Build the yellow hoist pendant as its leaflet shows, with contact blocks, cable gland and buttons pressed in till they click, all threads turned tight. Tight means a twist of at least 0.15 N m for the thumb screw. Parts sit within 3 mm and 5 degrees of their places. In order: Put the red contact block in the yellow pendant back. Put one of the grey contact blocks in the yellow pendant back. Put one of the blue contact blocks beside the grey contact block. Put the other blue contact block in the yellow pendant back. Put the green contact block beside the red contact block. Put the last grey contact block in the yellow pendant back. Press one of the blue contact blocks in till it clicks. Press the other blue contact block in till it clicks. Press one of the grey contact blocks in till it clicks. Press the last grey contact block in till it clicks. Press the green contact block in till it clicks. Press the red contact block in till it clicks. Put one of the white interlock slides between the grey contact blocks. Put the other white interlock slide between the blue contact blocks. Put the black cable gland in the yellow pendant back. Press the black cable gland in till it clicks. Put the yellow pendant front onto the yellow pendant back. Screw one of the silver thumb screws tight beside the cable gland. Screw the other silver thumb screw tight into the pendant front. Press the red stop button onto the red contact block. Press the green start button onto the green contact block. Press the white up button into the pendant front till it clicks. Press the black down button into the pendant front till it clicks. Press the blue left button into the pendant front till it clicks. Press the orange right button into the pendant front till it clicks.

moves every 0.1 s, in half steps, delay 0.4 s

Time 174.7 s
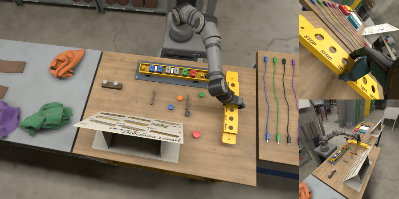C567 R582748341500600500598500482051t513508605i520572605m505572605e550700420

R412472566503556503500
R411486566503558503500
R411494566503558503500
R413498568503558503500
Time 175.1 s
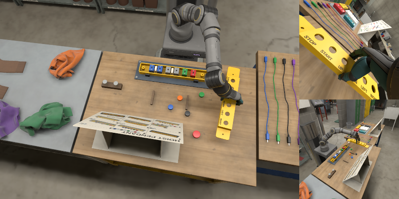C567 R577740345499600500595501469051t513508605i520572605m505572605e550690428

R413498568505556503500
R412498566505556503500
R410498564505556503500
R412500564505558503500
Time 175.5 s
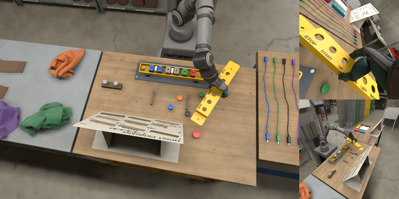C567 R562736356498600502579503439051t513508605i519572605m505572605e545677446

R412498564505558503500
R411496562505558503500e420508582
R411496562503558503500
R411500562503558503500
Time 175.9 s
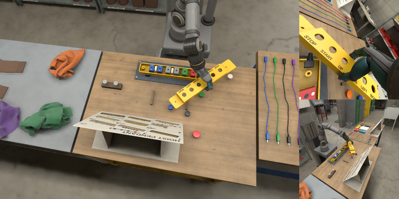C567 R547736368498600505555505417051t513508605i519572605m505572605e532670462

R411504562505558503500
R413518561505556503500
R421532554504552501500
R443544538503536501500
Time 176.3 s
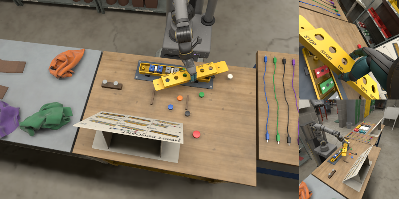C567 R533737379499600508524508403051t513508605i519572605m505572605e518671476

R468546519503520501500
R487534506
hold
hold
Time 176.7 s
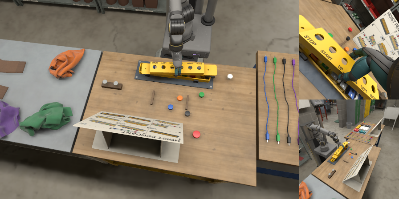C567 R519740389502600510492510401051t513508605i519572605m505572605e516673487

hold
hold
hold
hold
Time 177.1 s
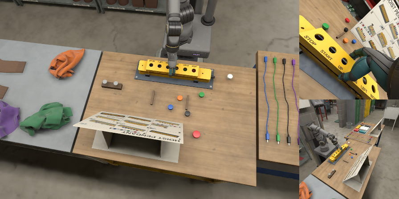C567 R515746392502599510484511402051t513508605i519572605m505572605e518673488

R499500498
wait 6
R501502502501500497500
R502508506501500496500
R502512506
R501512502
R499510496
R497506492496500499500
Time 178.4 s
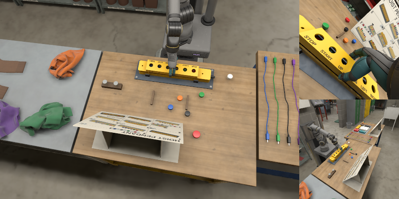C567 R515746392503599511484511402051t513508605i519572605m505572605e518673488

R499502496492500501500
R498502501488500502500
R499502503486500503500
R501504504486500503500
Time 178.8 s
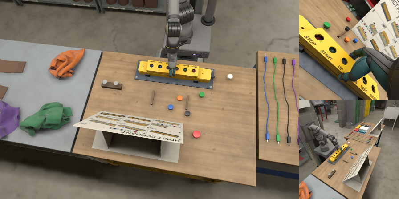C567 R515748393504599511484511402051t513508605i519572605m505572605e518673488

R501504504490500501500
R501502502
hold
hold
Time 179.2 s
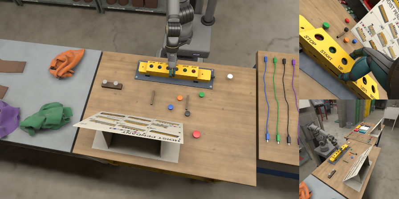C567 R515749392503600505484506401051t513507605i519571605m505571605e518673490

hold
hold
hold
R497500499
hold
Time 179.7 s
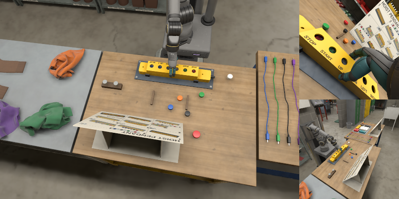C567 R515750393503600500484501401051t513507605i519571605m505571605e518674492

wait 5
R500502500t501524496i500488499m499488498
Rt500499500i500499500m500499500
Ri500501500m500501500
Rt500499500i500502500m500502500
Rt500499500i500502500m500502500
Rt500498500i500503500m500503500
Rt500491499i500508500m500508500
Rt500493499i500509500m500509500
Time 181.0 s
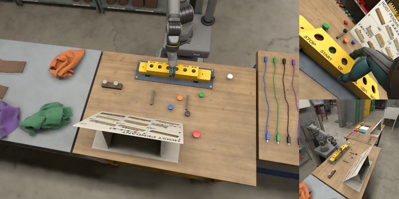C567 R515750393503600500484501401056t513504605i520573605m505573605e518674492

Rt500496500i500505500m500505500
Ri501500500m501500500
R497484499t500502501i500497500m500497500
R497456499t500502500
R473434494500498500500
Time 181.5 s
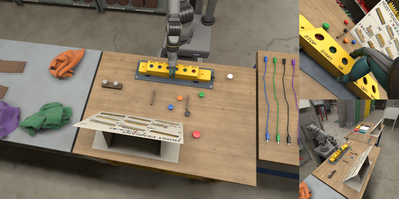C567 R515750393503600501484501401069t512498604i520580605m505580605e518674492

R430432486500494500500e467510507
R385446480500490500500e456508488
R356468475501488502500e447504469
R346486474501488502500e443506458
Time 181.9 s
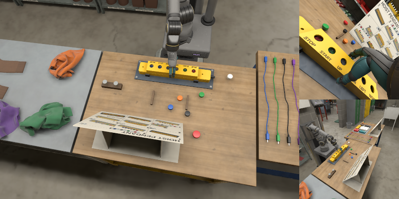C567 R515747393503600501484501401068t512499605i520580605m505580605e518674493

R341496474499488503500e435510452
R339498472499488503500e424522450
R339498472499488503500e414534451
R339500472499488503500e405550450
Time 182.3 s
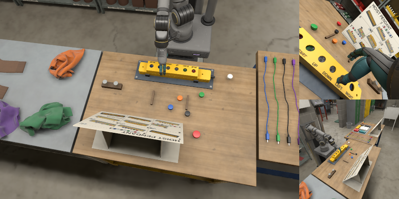C567 R500738390503600501488501401067t512499604i520579605m505579605e511676492

R340502472499488504500e402562447
R340506472499488504500
R340508472499488504500
R347518474499490503500
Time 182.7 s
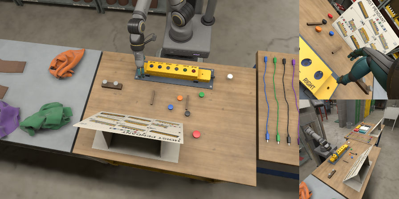C567 R473736386502600500496500400067t512499604i520579605m505579605e499679484

R361534475501490502500
R392550482501492502500
R435558488
R468548494
